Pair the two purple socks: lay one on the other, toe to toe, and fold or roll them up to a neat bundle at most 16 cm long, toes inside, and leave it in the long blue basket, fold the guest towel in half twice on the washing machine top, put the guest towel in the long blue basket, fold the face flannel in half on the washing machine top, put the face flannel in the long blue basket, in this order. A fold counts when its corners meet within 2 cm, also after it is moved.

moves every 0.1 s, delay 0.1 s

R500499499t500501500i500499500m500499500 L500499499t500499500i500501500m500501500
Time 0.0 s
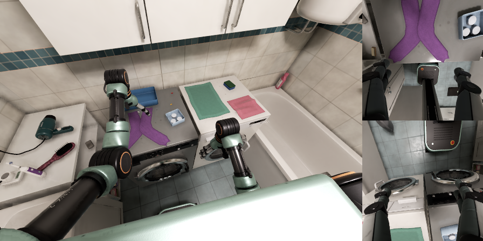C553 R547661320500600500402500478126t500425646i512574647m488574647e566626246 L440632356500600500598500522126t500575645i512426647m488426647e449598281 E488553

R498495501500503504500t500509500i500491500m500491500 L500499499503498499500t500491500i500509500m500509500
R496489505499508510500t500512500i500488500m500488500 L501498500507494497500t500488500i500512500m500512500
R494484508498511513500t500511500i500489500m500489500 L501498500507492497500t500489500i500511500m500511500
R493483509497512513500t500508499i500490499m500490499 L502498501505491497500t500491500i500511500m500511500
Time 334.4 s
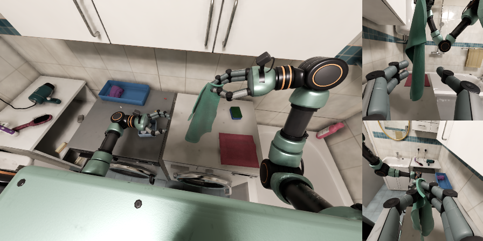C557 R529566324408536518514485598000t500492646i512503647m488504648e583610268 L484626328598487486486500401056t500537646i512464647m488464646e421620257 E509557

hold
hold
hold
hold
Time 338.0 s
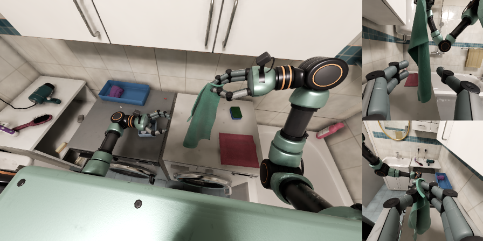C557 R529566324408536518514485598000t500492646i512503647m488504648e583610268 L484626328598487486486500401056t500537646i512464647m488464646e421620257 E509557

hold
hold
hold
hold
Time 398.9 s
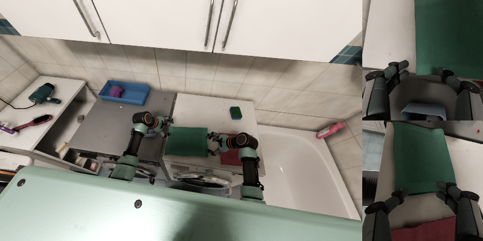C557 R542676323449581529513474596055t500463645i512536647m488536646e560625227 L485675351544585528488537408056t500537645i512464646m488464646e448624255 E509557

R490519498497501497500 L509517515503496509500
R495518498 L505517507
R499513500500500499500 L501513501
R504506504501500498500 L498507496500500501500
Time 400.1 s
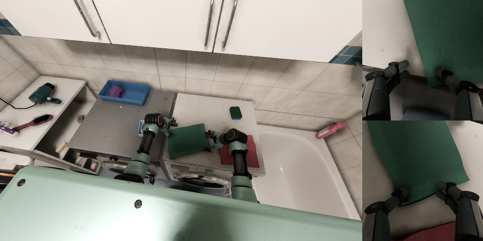C557 R542685332459586529513474596056t500463645i512536647m488536646e557624237 L487684353532590531488536408054t500535645i512464646m488464646e456623257 E509557

R506502514503501497500t500500501 L498502488498501498500
R506502514503501497500 L499502488498501498500t500506501
R506502515503500496500 L499502487498501498500
R504502514503500496500 L500502486498501498500t500506500
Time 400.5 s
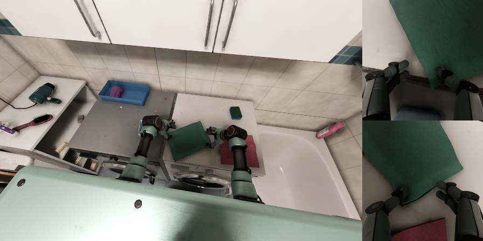C557 R545685338463587532513471595055t500463646i512536647m488536646e557623241 L487684349535589528488534407054t500536646i512464646m488464646e454624255 E509557

R503502514503501497500 L501502487498501498500t500506500
R503502514503501497500 L502502487498501497500t500506500
R502502516503501497500 L502502486498501497500
R501502520504501496500t500498500 L504503483498501497500t500506501
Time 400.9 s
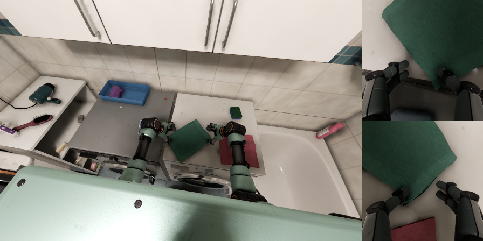C557 R547684344467588534513468594055t500464646i512536647m488536646e557622246 L487685344538589526488532406056t500537645i512464646m488464646e453624251 E509557

R500502525505502495500 L507503479497502497500
R498501528505501496500 L511503477496502496500t500505501
R496501528505500498500 L514503477496502495500
R495502526506499501500 L516503479496502493500
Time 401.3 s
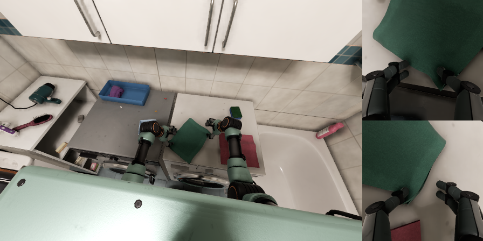C557 R547684355472588539512463592055t500463645i512536647m488536646e556620254 L490685337543588521487529405056t500538645i512464646m488464646e454624247 E509557

R493502525506499503500 L517503479496503491500
R491502523506499502500t500498501 L519503481496503490500
R489502521506500501500 L520504483496503489500
R491502513t500497501 L513503489497502492500
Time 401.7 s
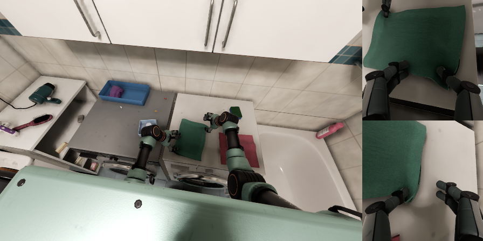C557 R543683366469584545512457589054t500464645i512536647m488536646e556616262 L497685329553583515487526404057t500538646i512464646m488464646e455624243 E509557

Lt500504500
Rt500496501 Lm500501500
Lt500503500
R500500498t500503500i500496500m500496500 L500500497t500498500i500504500m500504500
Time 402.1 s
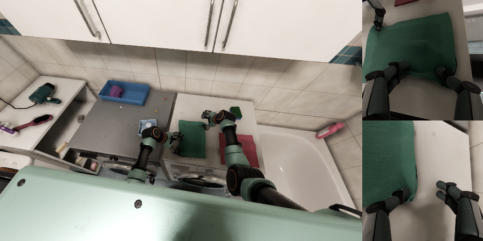C557 R541683369469583547512454588054t500464646i512536647m488536646e556615265 L501685327559580512487524404057t500538645i512464646m488463646e455624243 E509557

R500487496t500505500i500495500m500495500 L500487497t500496500i500505500m500505500
R499474492499499501500i500495500 L500473497t500496500
R496473477496498505500t500505500i500495500m500495500 L500472498499500499500t500495500i500505500m500505500
R494483459493498508500t500504499i500497499m500497499 L499480499497501499500t500495500i500504500m500505500
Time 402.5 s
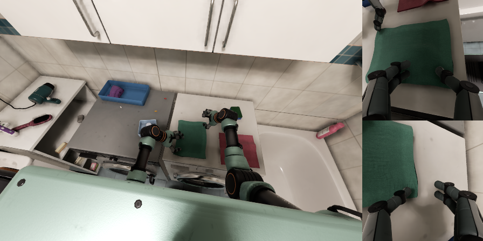C557 R541676366468583546512456589046t500468646i512531647m488532647e555616261 L501678326559580512487524404050t500535645i512468646m488467646e455624240 E509557

R493491448491498510500t500513497i500490498m500490498 L499488500496501499500t500495500
R493496446490497511500t500503500i500497500m500498500 L499493502496501498500t500494499i500504499m500504499
R493498447490497511500t500509498i500493499m500493499 L499496501496500498500t500484495i500513497m500513497
R493499446489497511500t500494501i500503501m500503501 L499495502496500498500t500496500i500503500m500503500
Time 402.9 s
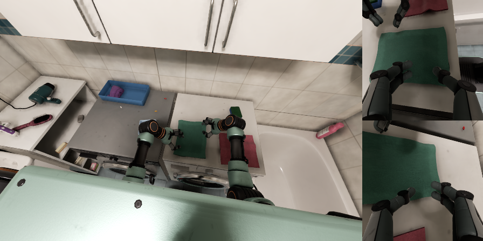C557 R538673345454582533514470594032t500476644i512525646m488526646e555621248 L500674327561579507487518403039t500528645i512473646m488472646e454624244 E509557

R493498447489497511500 L499495501496500499500t500503501i500497501m500498501
R494498450490497510500 L498496500497501499500
R496498467494498507500t500497501 L499497500498501499500
hold
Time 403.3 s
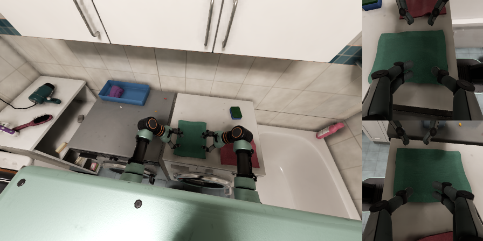C557 R535672323442579520514486598038t500472645i512527646m488527646e557624234 L500673327562578502486514402037t500527645i512473646m488473646e452624247 E509557

R499500499499499501500
hold
hold
hold
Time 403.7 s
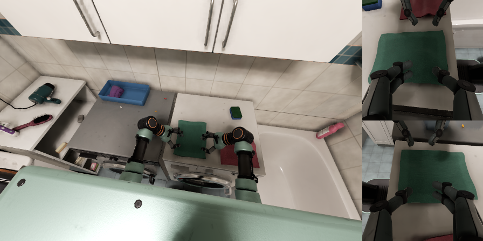C557 R535672322440578518513487598039t500471646i512527647m488528646e558624233 L500672327562578502486513402039t500528645i512472646m488472647e452624247 E509557

hold
R500499498 L500499497
R500499498 L500499497
hold
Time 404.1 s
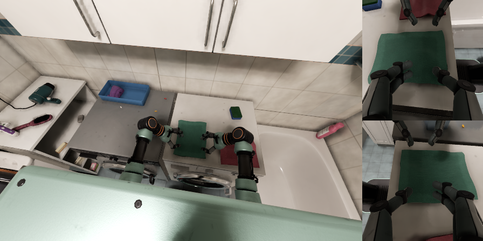C557 R535672322440578518513487598039t500471646i512527647m488528646e558624233 L500672327562578502486513402039t500528645i512472646m488472647e452624247 E509557

hold
R498514503500500498500 L502513503500499502500
R496527507499501496500 L503527507500499504500
R496528507 L503528506
